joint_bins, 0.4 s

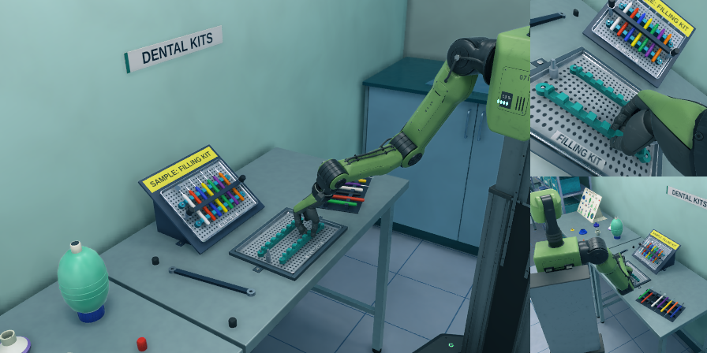R joints 7 24 89 -85 70, 460 -382 26, -5 18 -98, 34 -92 -18, 7, tips 15 35 124, 23 57 125, 6 56 125, -10 38 59. Torso joints 847. Base. Camera 1336 679 917, -50 -74 -45, -82 58 -4

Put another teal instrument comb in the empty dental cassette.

128 128 126 130 128 0 128 128 128 128 128 128 128 128 128 128 128 128 128 128 128 128
